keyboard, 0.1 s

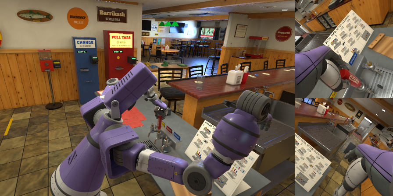R 428 359 567, 15 97 17, 79 -22 58, 96, tips 15 -12 123, 21 106 124, 4 106 125, -12 107 122. L 117 573 1057, -1 100 0, -99 -1 11, 22, tips 14 -27 124, 23 -64 125, 6 -63 125, -10 -42 57. Base. Camera 881, 2 38 93, 100 -4 0

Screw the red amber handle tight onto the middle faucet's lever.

L> s1 e11 x15
